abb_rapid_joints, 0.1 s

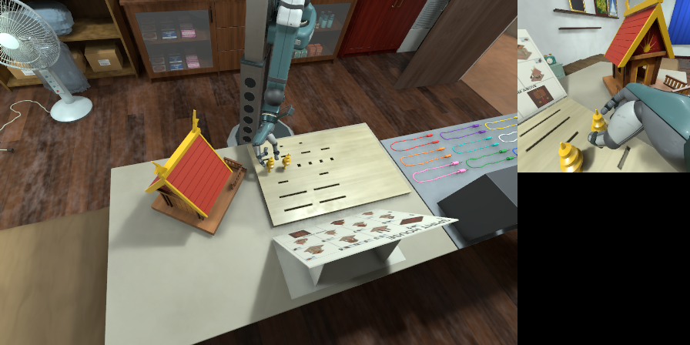R joints 88 58 99 -33 59, 120 -666 887, 53 -47 -71, -66 -75 0, 26, tips 15 18 124, 15 75 126, 7 43 74. Torso joints 706. Base. Camera 153 -1187 1588, -7 54 -84, 97 25 8
MoveAbsJ [88.0,58.1,99.5,-33.1,59.2], vmax, fine, tool0;
g_MoveTo 25.9;
Set_thumb [14.9,18.3,124.3];
Set_index [15.1,75.2,125.7];
Set_middle [6.7,43.3,74.2];
Set_torso [706.3];
Set_base [0.0,0.0,0.0];

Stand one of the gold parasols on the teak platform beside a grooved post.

MoveAbsJ [88.0,58.4,99.2,-33.3,59.2], vmax, fine, tool0;
Set_thumb [15.0,18.0,124.3];
Set_index [15.2,74.8,125.7];
Set_middle [6.7,43.3,74.3];
Set_base [0.2,0.0,0.0];
